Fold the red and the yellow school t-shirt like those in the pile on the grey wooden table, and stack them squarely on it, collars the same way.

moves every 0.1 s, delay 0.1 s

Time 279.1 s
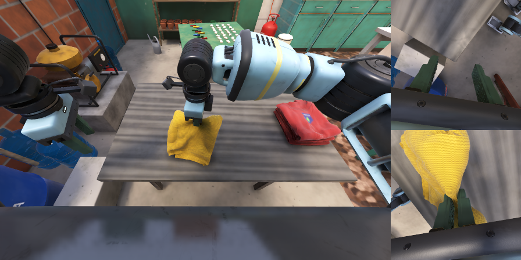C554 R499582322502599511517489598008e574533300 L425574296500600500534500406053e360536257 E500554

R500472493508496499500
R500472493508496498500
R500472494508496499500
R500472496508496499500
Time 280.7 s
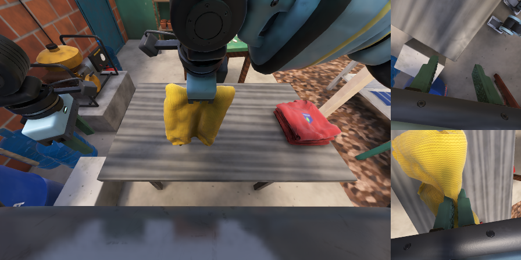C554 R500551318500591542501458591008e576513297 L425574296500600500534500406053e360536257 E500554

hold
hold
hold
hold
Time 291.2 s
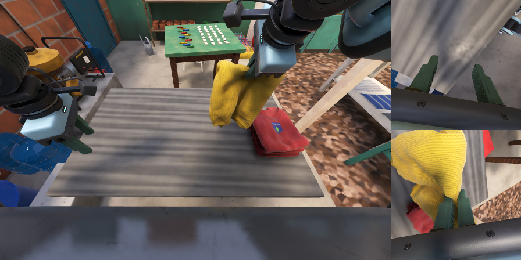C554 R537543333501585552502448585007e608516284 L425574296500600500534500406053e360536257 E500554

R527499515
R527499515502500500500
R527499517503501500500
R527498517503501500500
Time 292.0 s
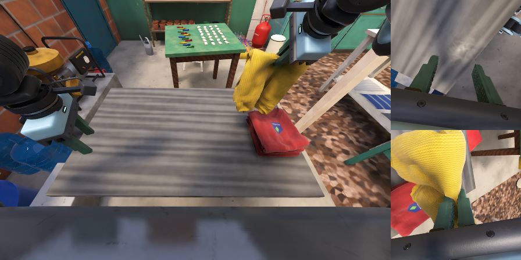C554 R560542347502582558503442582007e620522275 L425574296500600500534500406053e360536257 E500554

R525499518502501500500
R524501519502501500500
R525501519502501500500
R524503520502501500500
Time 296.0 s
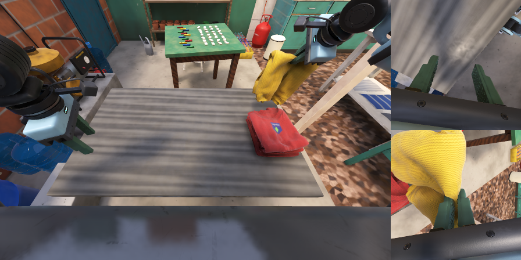C554 R587556370505579562506438578007e624530272 L425575296500600500534500406053e360537257 E500554

R500510492502500500500
R500508486
R499506483502500500500
R499507482502500501500
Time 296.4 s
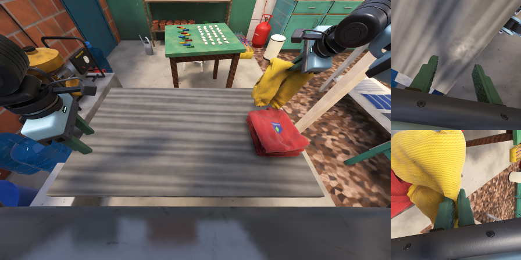C554 R587559365505577563506437577007e628532267 L425574296500600500534500406053e360536257 E500554

R499508483
R499507484501499500500
R499507484
R499507484501499500500
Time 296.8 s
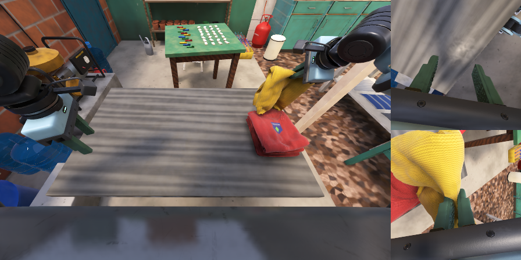C554 R587562358504576565505435576007e632534262 L425574296500600500534500406053e360536257 E500554

R498507486
R498506487501500500500
R499504491501500500500
R500503494
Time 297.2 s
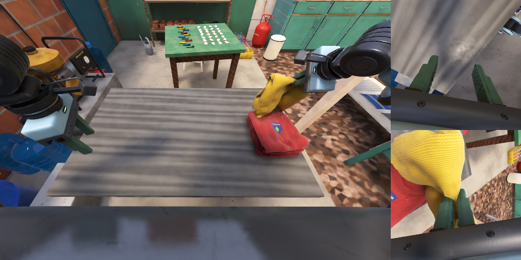C554 R586565352504575566505433575007e634535258 L425574296500600500534500406053e360536257 E500554

R500502497
hold
hold
hold
hold
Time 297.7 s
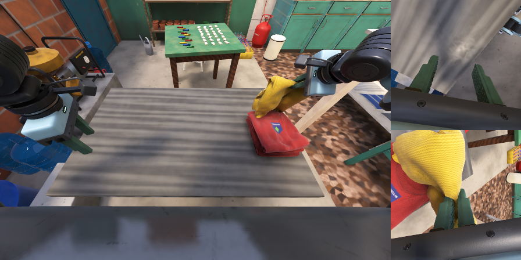C554 R586566351504575566505433574007e634535257 L425574296500600500534500406053e360536257 E500554

hold
hold
hold
R500499500501500500500
hold
hold
R500500500
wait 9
R500501497
R499502494500499500500
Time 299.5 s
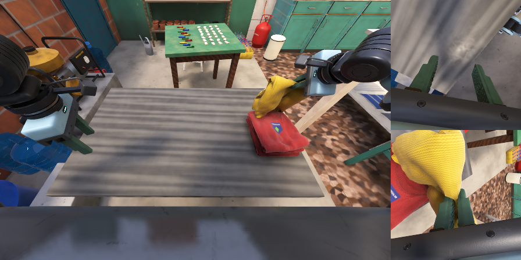C554 R586566351504574567505433574007e635535257 L425574296500600500534500406053e360536257 E500554

R499504490501499500500
R499506486502499500500
R499507483
R499508483501499500500
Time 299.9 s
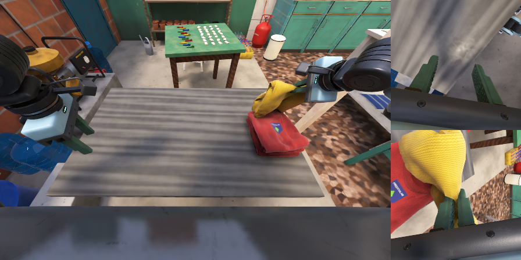C554 R586568346503573568504431573007e637536252 L425574296500600500534500406053e360536257 E500554

R498509483501499500500
R498510483502499500500
R499510483
R499511483501499500500
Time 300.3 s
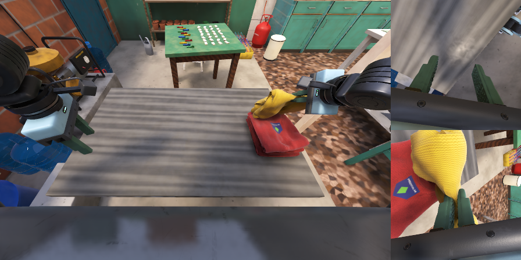C554 R585572338503571570503430571007e639538246 L425574296500600500534500406053e360536257 E500554

R499512484
R498513484500499501500
R499512485
R499512485500499500500
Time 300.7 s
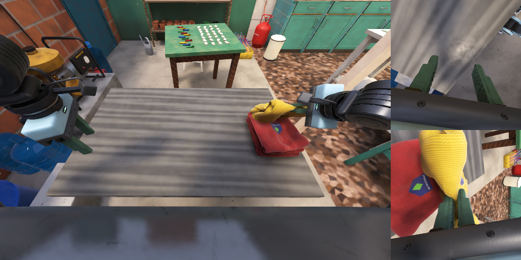C554 R585577332501571571502429571007e641539241 L425574296500600500534500406053e360536257 E500554

R499513486
R499514486500499500500
R500513487500499500500
R500511489
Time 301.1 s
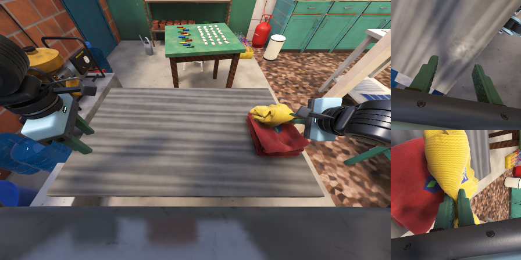C554 R585583326501571571501429571007e642540236 L425574296500600500534500406053e360536257 E500554

R499509491500499500500
R499507494
hold
R500501499
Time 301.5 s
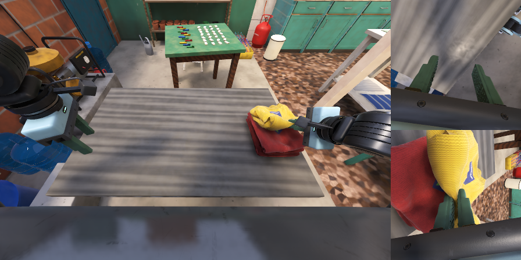C554 R584586323500571571500429571007e642540234 L425574296500600500534500406053e360536257 E500554

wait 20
R500501499
R500504497
R500507494
R500508492500500501500
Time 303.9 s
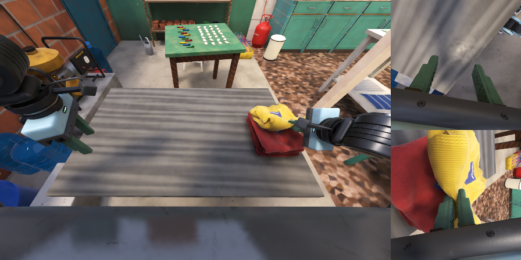C554 R584587322500571571500429571007e643540233 L425574296500600500534500406053e360536257 E500554

R500510492
R500512491
R500513491
R500513491
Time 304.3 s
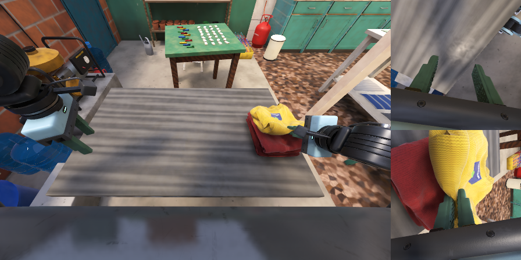C554 R584592319500571571501429571007e643540231 L425574296500600500534500406053e360536257 E500554

R500513492499500500500
R500513492498500500500
R500512492497500500500
R500510492497500500500
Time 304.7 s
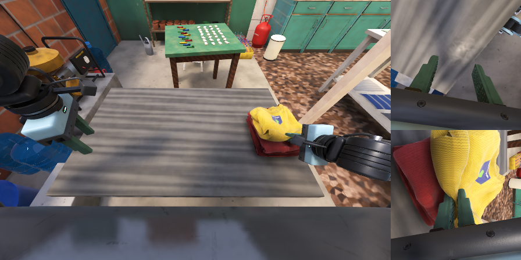C554 R584597315500572570500430572007e643541230 L425574296500600500534500406053e360536257 E500554

R500507494498500500500
R500505495498500500500
R500503497
hold
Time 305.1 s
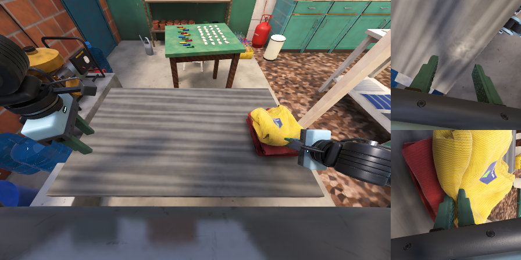C554 R584600313500574567501433574007e643541229 L425574296500600500534500406053e360536257 E500554

hold
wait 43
R500499501500500500509
R500498502500500500523
R500496504499500500500
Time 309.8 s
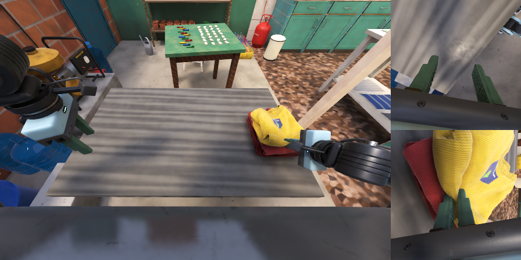C554 R584600313500574567501433574020e643541230 L425574296500600500534500406053e360536257 E500554

R500495505498500500516
R500495505497500500500
R500495504497500500507
R500496500496500499500
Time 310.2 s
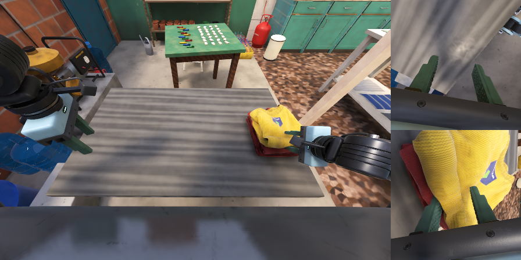C554 R584598315500576565501435576050e643541232 L425574296500600500534500406053e360536257 E500554

R500496496494500499500
R500497492492500500500
R501497490491500500500
R501495489490500500500
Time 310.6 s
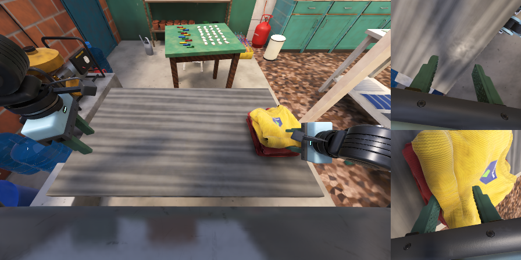C554 R584597313500582557501443582051e643540232 L425574296500600500534500406053e360536257 E500554

R500492490489500500500
R500489492487500500500e498493511
R501486496486500499500
R501481499485500499500
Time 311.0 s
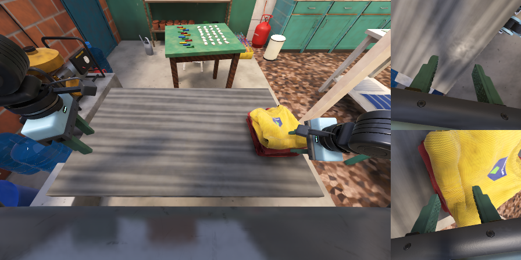C554 R584593309500591542501458591051e642538236 L425574296500600500534500406053e360536257 E500554

R500479500484500500500
R500479501485500500500
R500481501487500500500
R500488501492500500500
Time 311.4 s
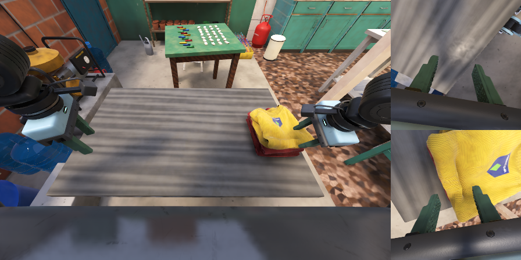C554 R584584309500598521501479598051e640536245 L425574296500600500534500406053e360536257 E500554

hold
hold
R501500500
R501499500500500499504
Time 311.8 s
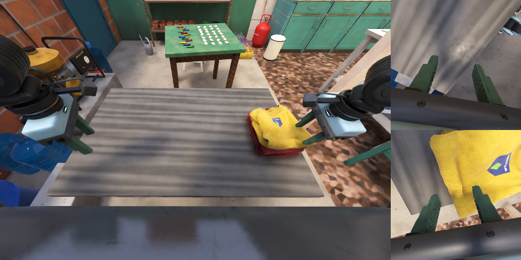C554 R584582309500599516500484599051e639536246 L425574296500600500534500406053e360536257 E500554

R501496499500500498500
R500491498500500496510
R501484496501500494500
R502478495501500491512
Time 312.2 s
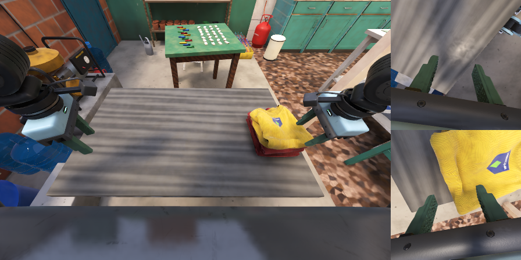C554 R584579308504599516500484599065e639535248 L425574296500600500534500406053e360536257 E500554

R502474493501500489500
R501472491501500488511
R502471490502500487500
R502472490502499486508e492485514 Le500500500
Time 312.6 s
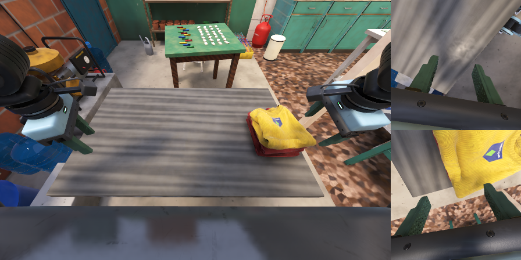C554 R585568305520596518497482598088e636531253 L425574296500600500534500406053e360536257 E500554

R501474490501499487500e492479511
R500477490501500488504e492476509
R500482492501500491500e494477504
R501488494500500494500e495481501
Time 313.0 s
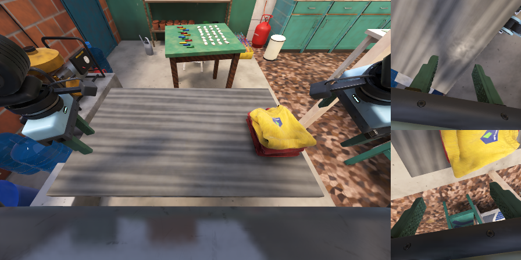C554 R585557300537591521493481598100e633521256 L425574296500600500534500406053e360536257 E500554

R501494497500500497500e499490499
Re499496500
R500500500
hold
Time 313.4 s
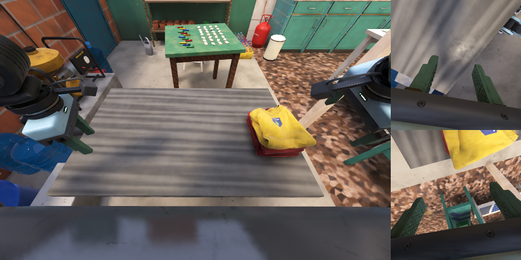C554 R585555299540589521492481598100e633518256 L425574296500600500534500406053e360536257 E500554

hold
hold
hold
hold
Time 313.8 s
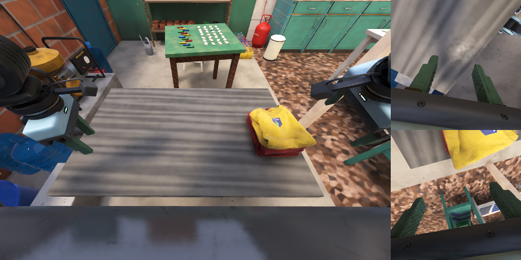C554 R585555299540589521492481598100e633519256 L425575296500600500534500406053e360536257 E500554

hold
hold
hold
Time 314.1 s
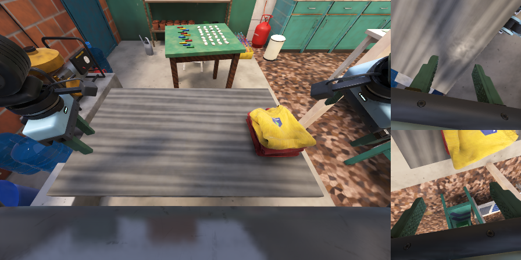C554 R585555299540589521492481598100e633519256 L425575296500600500534500406053e360536257 E500554

hold
hold
hold
hold
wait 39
done
